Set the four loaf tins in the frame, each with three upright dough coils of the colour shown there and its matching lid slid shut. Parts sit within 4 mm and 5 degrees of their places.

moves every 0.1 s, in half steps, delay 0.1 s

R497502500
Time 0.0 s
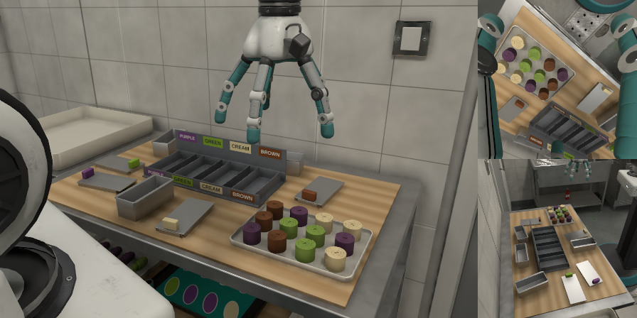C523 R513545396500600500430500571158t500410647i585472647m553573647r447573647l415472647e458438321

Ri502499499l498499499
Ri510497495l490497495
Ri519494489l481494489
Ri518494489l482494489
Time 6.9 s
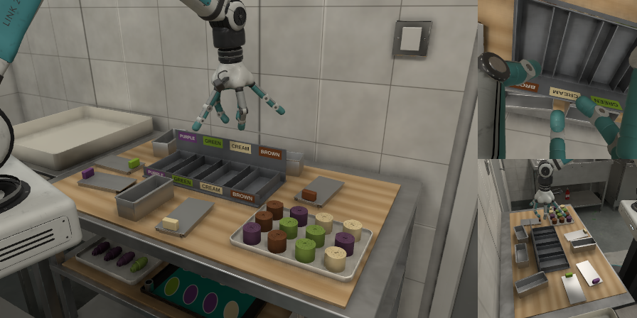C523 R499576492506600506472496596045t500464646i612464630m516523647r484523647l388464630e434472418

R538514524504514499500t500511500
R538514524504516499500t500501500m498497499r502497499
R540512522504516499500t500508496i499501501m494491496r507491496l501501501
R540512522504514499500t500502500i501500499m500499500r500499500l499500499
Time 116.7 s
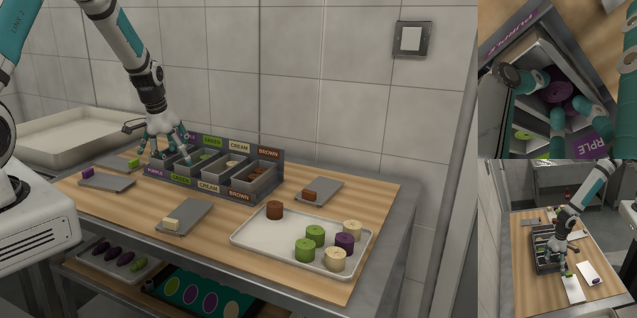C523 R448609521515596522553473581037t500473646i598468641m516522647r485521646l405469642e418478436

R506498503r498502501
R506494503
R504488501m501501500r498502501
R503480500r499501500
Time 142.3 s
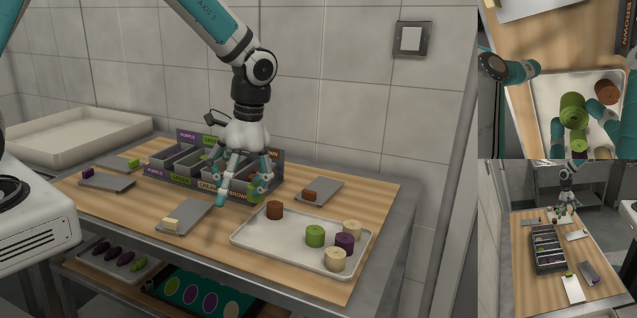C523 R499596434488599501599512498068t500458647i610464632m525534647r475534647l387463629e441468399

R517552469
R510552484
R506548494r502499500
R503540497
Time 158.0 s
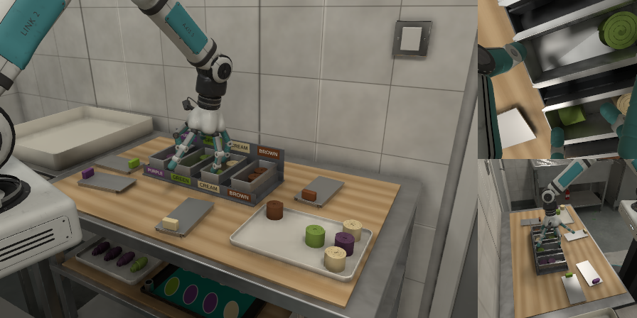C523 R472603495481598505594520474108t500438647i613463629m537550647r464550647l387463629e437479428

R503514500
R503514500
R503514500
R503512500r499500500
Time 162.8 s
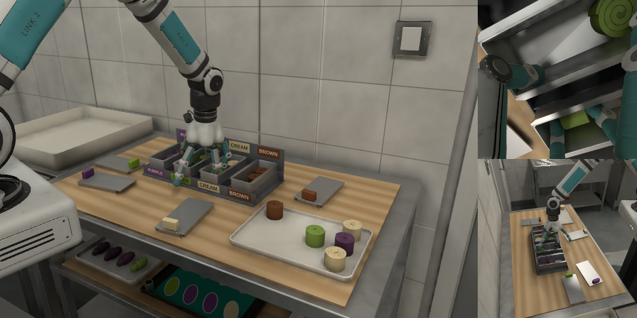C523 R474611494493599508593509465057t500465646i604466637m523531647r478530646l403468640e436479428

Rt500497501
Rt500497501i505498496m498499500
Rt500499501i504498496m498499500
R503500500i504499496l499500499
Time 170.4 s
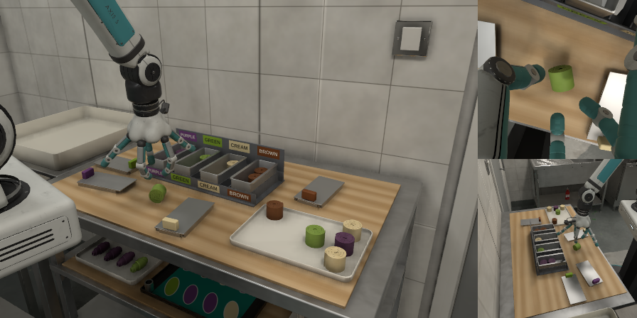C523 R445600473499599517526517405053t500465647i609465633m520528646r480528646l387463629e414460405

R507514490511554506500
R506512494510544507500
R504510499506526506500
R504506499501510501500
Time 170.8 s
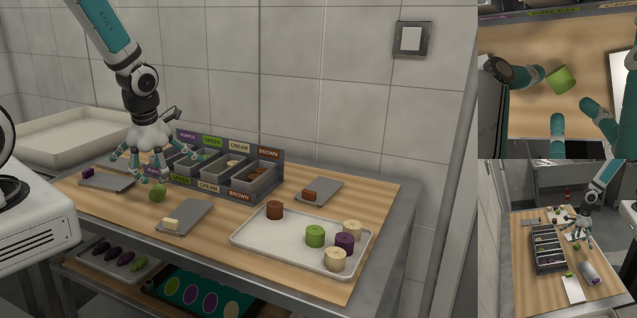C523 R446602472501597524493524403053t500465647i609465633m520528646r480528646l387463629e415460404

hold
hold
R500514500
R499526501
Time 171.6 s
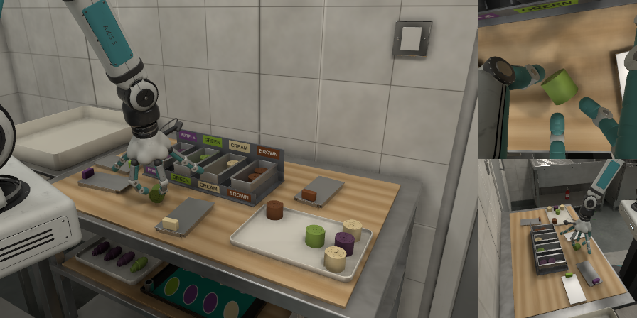C523 R445611472502597524493524403053t500465647i609465633m520528646r480528646l387463629e419463411

R503528500
R503526497
R504518499
hold
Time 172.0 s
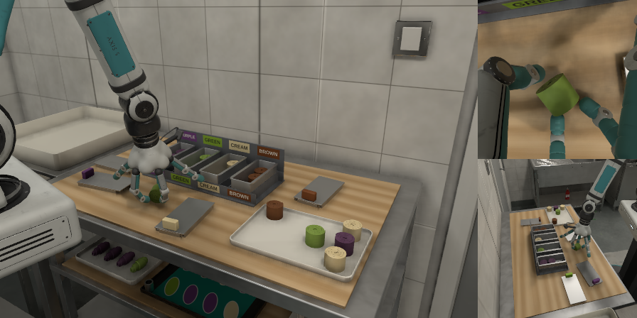C523 R445616472502597524493524403053t500465647i609465633m520528646r480528646l387463629e421465415

hold
Rt500503500m499499500r501499500
R501502499t500506500m498496500r503496500
Rm498496500
Rt500506500m498496500r503496500
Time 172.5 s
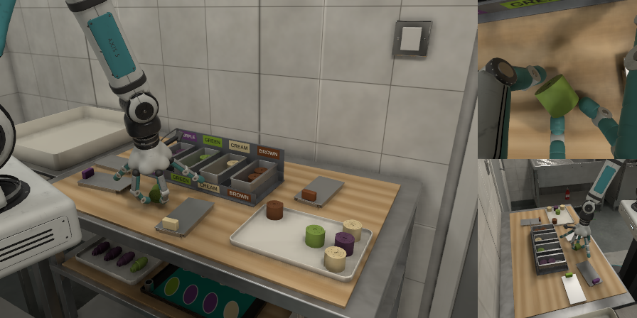C523 R445616472502597524493524403047t500469647i609465633m519526646r481526646l387463629e421465415

Rt500506500m497496500r503496500
Rt500506500r503496500
Rt500506500m497496500r503496500
Rt500501499m497496500r500499500
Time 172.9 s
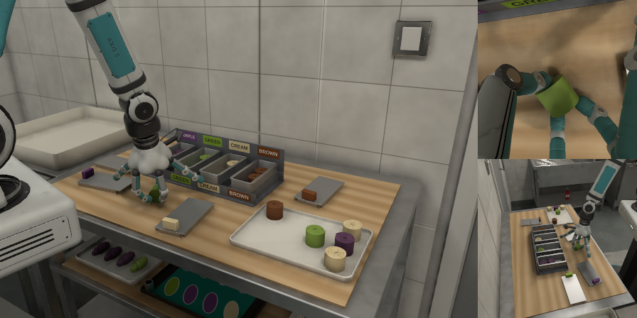C523 R445615472502597524493524403037t500476648i609465633m516522647r484522647l387463629e421465415

Rt500504498m499498499r501498499l501500501
Rt500507496i501499499m497497497r503495497l505501505
Ri498500502l506502505
Ri496501503m497496498l506502505
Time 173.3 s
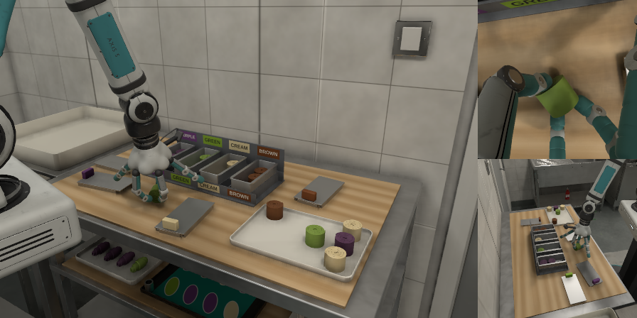C523 R445616472502597524493524403034t500478646i608465634m515521646r485521646l390464632e421465415

Rt500505498i495502504m498496499l506502505
Rl506502505
Ri495502504r503496498l506502505
Rl506502504
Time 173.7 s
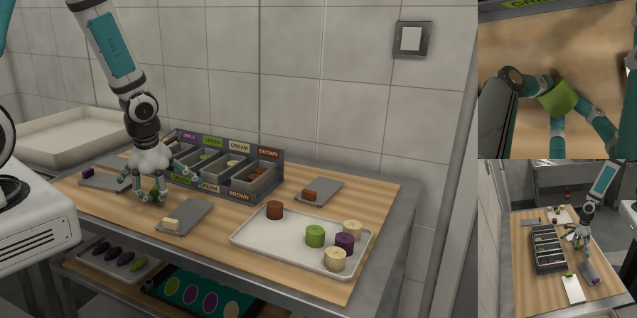C523 R445616472502597524493524403032t500478646i603467638m515521646r485521646l397467638e421465415

Ri497501502l503501502
R504498499i500500499
R504482499i501500499l502501501
R504462499i498501501
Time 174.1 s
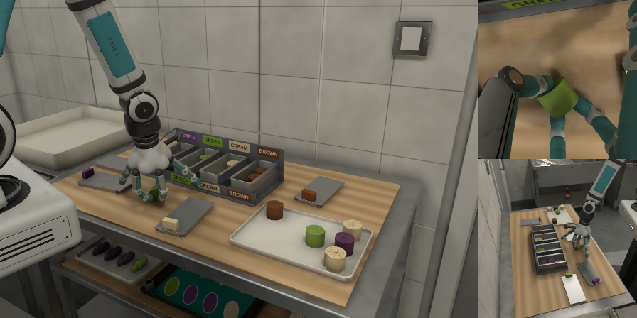C523 R445614472502597524493524403032t500479646i600468639m514521646r486521646l401468640e420465413

R504446499500496497500i495502503
R503442497499488493500i495501503l503501501
R501450499494476483500i496501502
R501460501488466475500i497501502l503501501
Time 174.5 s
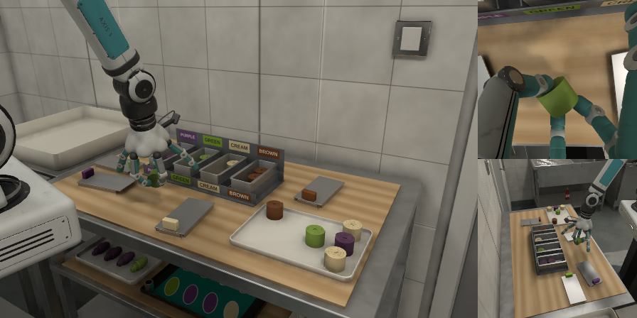C523 R445601472508597522507521403031t500479646i595469642m514521646r486520646l406470642e413460404

R500460503484456468500
R501456501483450463500
R503454500478448462500
R503456500474450464500
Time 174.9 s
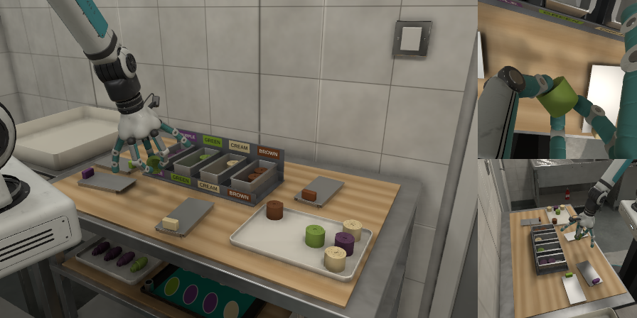C523 R445593472525596515540504409031t500479646i594470643m514520646r486520646l407470643e407458398

R500474503471450466500
R499496504470450468500
R500522503467452468500
R501540501464452468500
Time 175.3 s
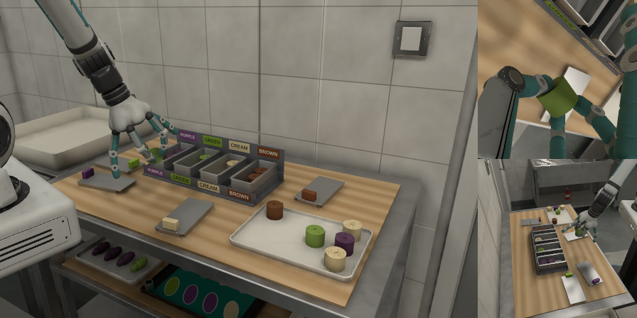C523 R445591472544590507567472431031t500479646i594470643m514520646r486520646l407470643e405458402

R500550500461454471500
R500550500460456472500
R500548500460458472500
R501546501460462475500t500503499m499496498r501496499
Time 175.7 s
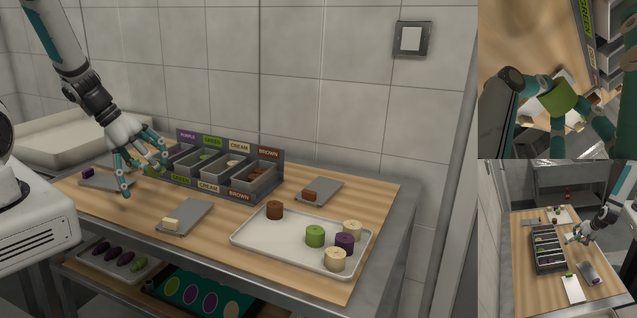C523 R445602472563577498574439474031t500479646i594470643m514520646r486520646l407470643e403465419

R500542500464470479500
R501536499473478485500
R501536499484488493500
R504538499
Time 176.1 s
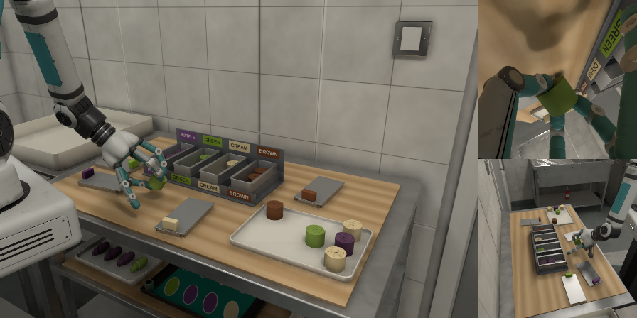C523 R445609472571571495571429495031t500478646i594470643m515520645r486520646l407470643e401472431

R503526500
hold
hold
hold
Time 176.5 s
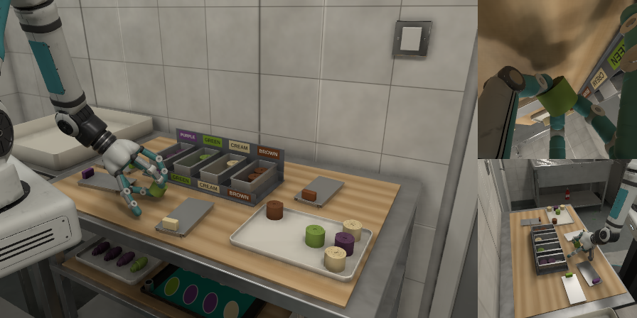C523 R445612472570571495571429495031t500478646i594470643m515520645r486520646l407470643e401474434

R504508499
R506516500
R504516501
R503512500t500503499m499498499r501498499
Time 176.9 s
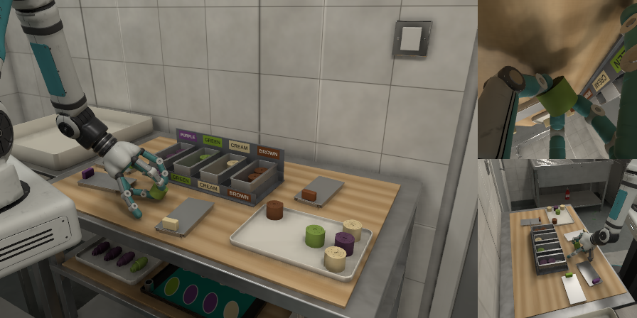C523 R445614472570571495571429495031t500478646i594470643m515520645r486520646l407470643e402476436

R500506500t500501500m500499500r500499500
R499502499t500499500m500501500r500501500
R497500500r499501500
R494500500m501501500
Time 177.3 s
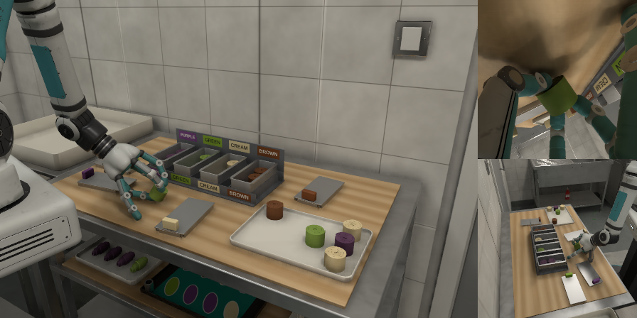C523 R444615472570571495571430495033t500476647i594470643m515520646r486520646l407470643e401476436

R492498500t500499500r499501500
R492496500t500497500m502503500r498503500
R492496500t500491499i506498496m504506500r496506500l494498496
R493496501t500489500i512496492m506509501r494508501l489496494
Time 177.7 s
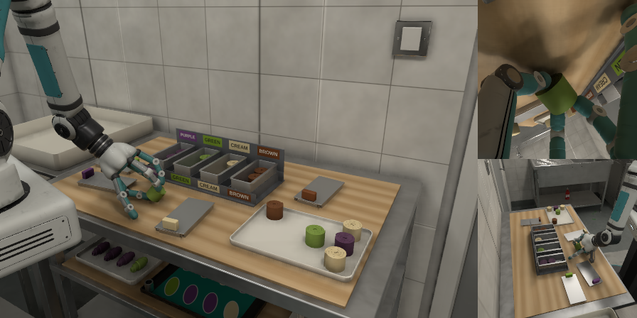C523 R442614472570571495571430495040t500472647i595470643m517523646r483523646l406470642e400475436

R496494501t500488500i513496491m507510501r493509501l489496493
R499490501t500493500i512496491l488496491
R501480499i508497493m502503500r498503500l491497493
R501470499i505498495l493498494
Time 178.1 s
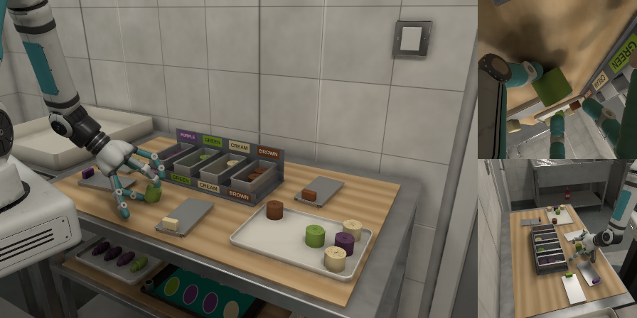C523 R441611473570571495571430495062t500461646i611464632m523532647r477531647l391465632e399474433

R503458500
R503452500500498503500i503499497m499499500r501498500l499500499
R506464500496496513500m497496500r503496500
R507482499495492526500r503496500
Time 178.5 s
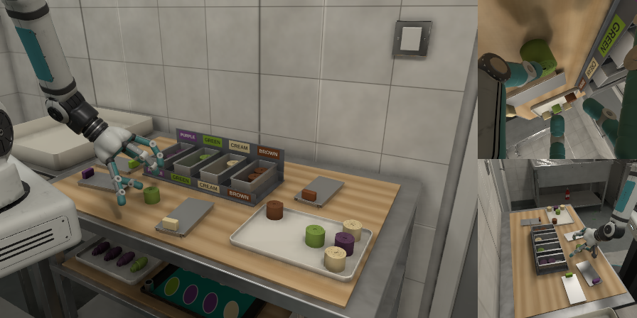C523 R441602472568574495574432497060t500461646i609465633m522531646r478530647l390465632e400468424

R508492500492486537500m497496500r503496500
R507492499491482547500m497496500r502497500
R506490500493482547500t500504499i502499498m499498499r502498499l499499499
R507490501495482542500t500501500i503499497m500499500r501499500l498499498
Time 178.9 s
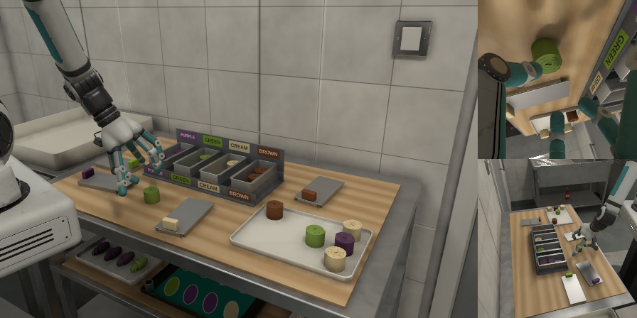C523 R441601472543590497590458509052t500462646i610465632m519526646r481526647l389464631e406462413

R506494503496486530500t500504500m500499500
R506498503497492520500t500503501
R506498500497490523500t500504500
R507496499498486531500t500501500r500499500
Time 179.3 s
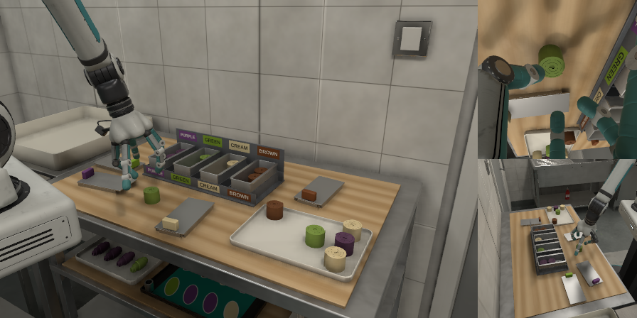C523 R441600473525597498595476518049t500466647i610464632m519526646r482526647l387463629e409461410

R507496499500488528500t500503499i502499498m497497499r502497499l501500501
R506498500502492518500t500502500i503499497m499500500r500500499l500500499
R507500499500490517500t500503499m499499499r501498499l501500500
R508502500500488523500t500501501i504499496m501501501r499501501l499500499
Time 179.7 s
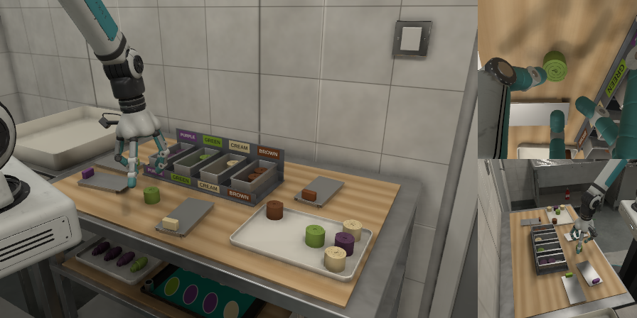C523 R441599472508600500596492525045t500469646i610464632m517525646r482524646l390464632e412461409

R508502500500492520500r499501501
Rl498499498
Ri503499497l496499496
hold
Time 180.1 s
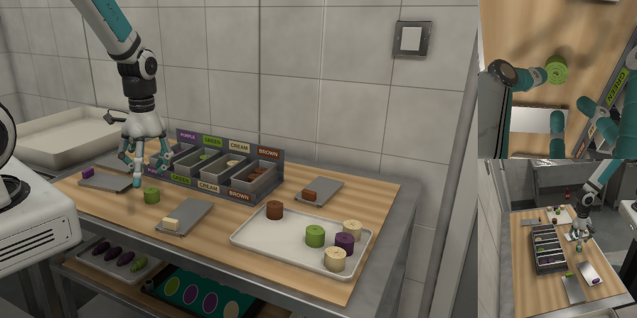C523 R442599473500600500596500529046t500469647i610464632m518526647r482525647l390464632e414462409

R503504500i504499496
R504524499
R503548497
R503560497i502499498
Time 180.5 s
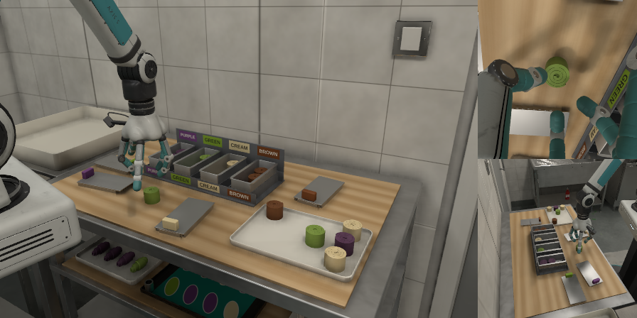C523 R442604472500600500596500529046t500469647i611464631m518526647r482525647l390464632e416463413

R503556500t500502500m499498500r501499500l497499497
R503544500t500506500m497495500r503496500
R503530500
R503516497t500506500m496495500r503496500
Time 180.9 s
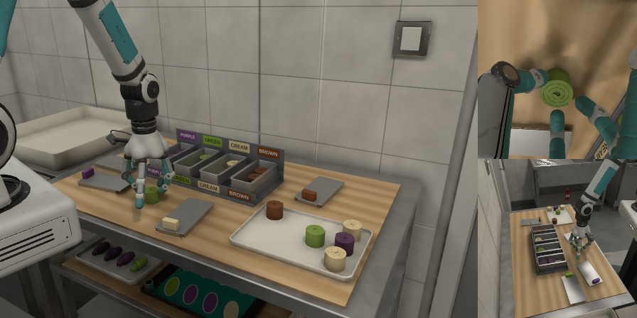C523 R442613472500600500596500529038t500474647i611464631m516522647r484522647l389464631e419467419

Rm496495500r503496500l498499498
Rt500501499m499499499r503495499
R503502500t500504498m498497498r502498499
Rt500508496i499500501m496495496r503496497l501500501
Rt500506498i496501503m497496498r502498498l504501503
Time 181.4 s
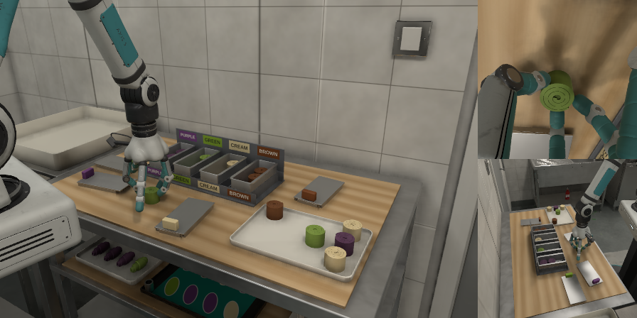C523 R442614472500600500596500529034t500475647i611464631m515520647r485520647l389464631e419467419

Ri496501503l504501504
Ri497501503
Ri495502504l505502503
R504500501
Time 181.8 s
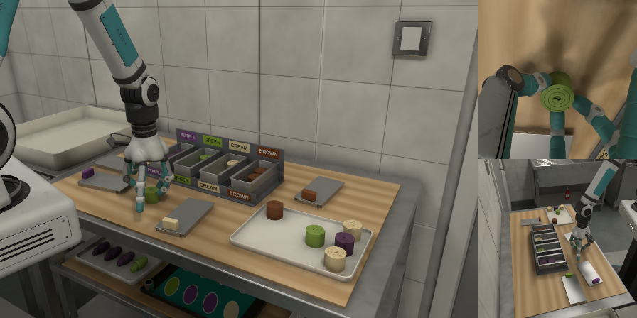C523 R442614472500600500596500529033t500476647i606466635m515520647r486520646l394466635e419467420

Ri497501502l504501503
R503500500i498501501l503501503
Ri498501501
Ri497501502l502501501
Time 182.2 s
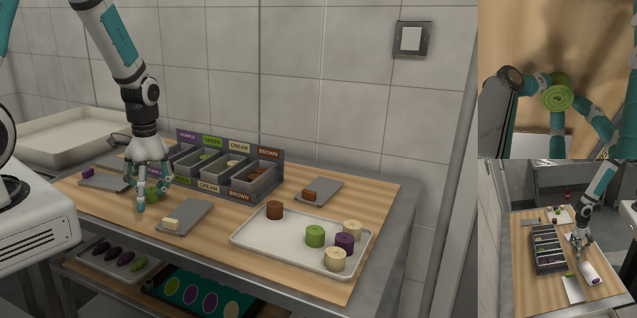C523 R442614472500600500596500529033t500477647i601467638m515520647r486520646l399467639e419467419

R503492500l499500499
R503472500
R503450500500498500500l501500500
R503432500501494499500
